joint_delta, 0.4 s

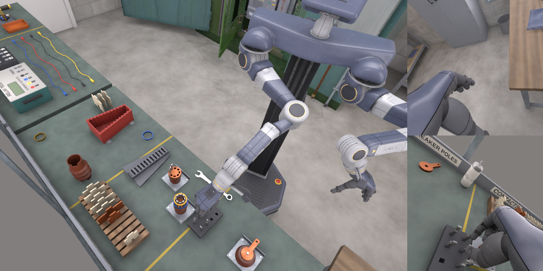R joints -48 76 102 68 -89 -32 11, 643 -156 111, 7 -4 -100, 87 -48 8, 5, tips 15 33 124, 15 61 126, 6 44 74, -10 40 66, -21 39 60. L joints 53 94 -93 109 76 -115 158, 410 309 250, 11 -5 -99, 23 -97 7, 96, tips 15 12 123, 21 -106 124, 4 -106 125, -13 -107 122, -28 -104 102. Torso joints 683. Base. Camera 1002 -67 1051, -59 -21 -78, -40 91 6

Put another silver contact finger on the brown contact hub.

R517462498435510519515501t500500500i500500500m500500500r500500500l500500500 B500500500
